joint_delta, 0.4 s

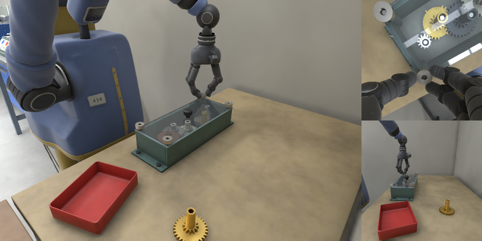R joints 150 0 -110 113 -44 47 -24, 479 212 925, 0 -1 -100, -56 -83 1, 16, tips 0 -19 176, 15 22 177, -15 17 177. Torso joints 353. Base. Camera 1000 -501 1283, -58 65 -48, 74 67 0

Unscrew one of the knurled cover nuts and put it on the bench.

R546485448506588513046485t500511496i500490498m500492497 B500500500
